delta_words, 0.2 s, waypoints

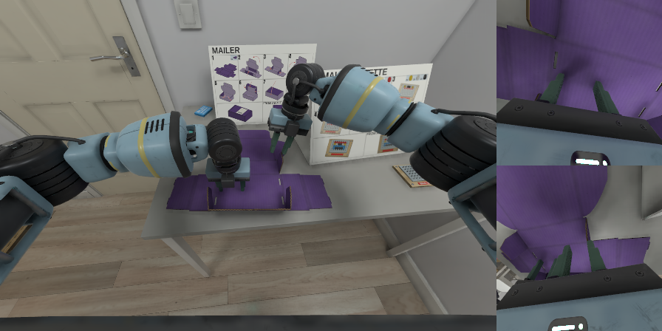R 98 362 396, -18 98 -10, 98 19 0, 30. L -52 432 297, 0 99 11, 100 0 2, 56. Base. Camera 448, 0 74 67, 100 0 0

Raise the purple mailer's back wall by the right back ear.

R right 10 away 10 tipnear 4 tipright 7 L down 13 tipright 1 close 1 B500500500
